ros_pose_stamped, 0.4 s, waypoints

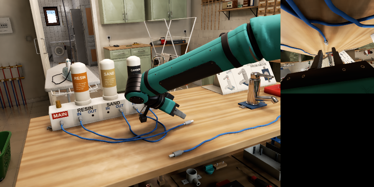R 558 331 57, 32 -72 -62, 91 41 0, 30. Base. Camera -196 543 398, 95 -8 -30, -10 -99 -6
pose: {position: {x: 0.5580, y: 0.3310, z: 0.0572}, orientation: {x: 0.490, y: 0.755, z: -0.238, w: 0.365}}
gripper: {position: 0.0304}
base: {forward: 0.0000, left: 0.0000, turn_left: 0.000}

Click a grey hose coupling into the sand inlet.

pose: {position: {x: 0.5679, y: 0.3044, z: 0.0315}, orientation: {x: 0.490, y: 0.756, z: -0.238, w: 0.364}}
base: {forward: 0.0001, left: 0.0001, turn_left: 0.000}
